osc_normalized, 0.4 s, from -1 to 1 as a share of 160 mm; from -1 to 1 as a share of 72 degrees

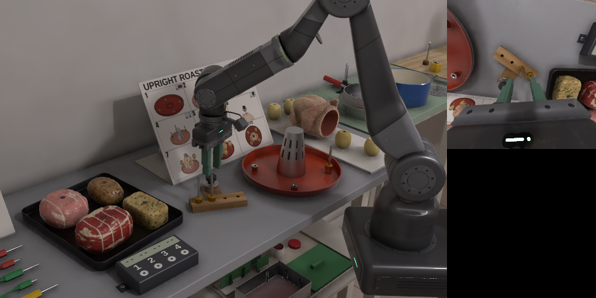R 520 -131 119, 0 0 -100, 54 84 0, 36. Camera 485 1054 763, 0 -89 -45, -100 -2 2

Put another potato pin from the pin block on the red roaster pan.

[0.004, -0.002, -0.154, 0.000, 0.001, 0.206, 0.35]
